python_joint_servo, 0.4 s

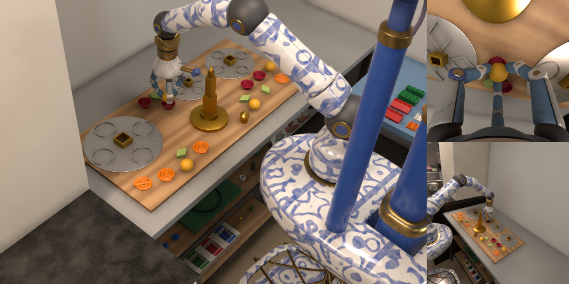R joints -20 51 -16 78 16 54 -85, 610 99 64, 0 1 -100, 9 100 1, 29, tips 0 -21 146, 20 11 146, -20 11 146. Torso joints 530. Base. Camera -419 944 1188, 50 -51 -71, -69 -72 4
arm.servo_j([-0.344, 0.882, -0.279, 1.355, 0.276, 0.944, -1.486])
arm.gripper.move(0.029)
arm.move_thumb(0.000, -0.021, 0.146)
arm.move_index(0.020, 0.011, 0.146)
arm.move_middle(-0.020, 0.011, 0.146)
torso.move(0.530)
base.move(0.000, 0.000, 0.000)

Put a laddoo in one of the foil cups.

arm.servo_j([-0.329, 0.930, -0.266, 1.338, 0.281, 0.913, -1.492])
arm.gripper.move(0.014)
arm.move_thumb(0.000, -0.015, 0.144)
arm.move_index(0.012, 0.007, 0.143)
arm.move_middle(-0.012, 0.007, 0.143)
